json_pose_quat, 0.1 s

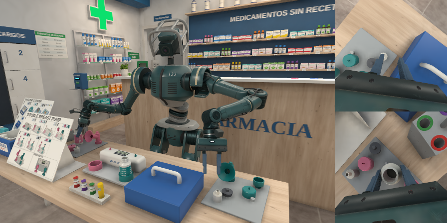R 361 -537 76, 37 -24 -90, -54 -84 0, 51. L 492 424 127, 43 17 -89, 38 -92 0, 38. Base. Camera 1165 629 522, -84 -49 -23, -50 87 -2
{"right": {"position": [0.361, -0.537, 0.076], "rotation": [0.062, 0.934, -0.277, 0.217], "gripper": 0.051}, "left": {"position": [0.492, 0.424, 0.127], "rotation": [0.045, -0.953, -0.190, -0.233], "gripper": 0.038}, "base": [0.000, 0.000, 0.000]}

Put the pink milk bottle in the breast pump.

{"right": {"position": [0.362, -0.537, 0.075], "rotation": [0.061, 0.934, -0.277, 0.217], "gripper": 0.041}, "left": {"position": [0.488, 0.448, 0.097], "rotation": [0.056, -0.946, -0.222, -0.229]}}
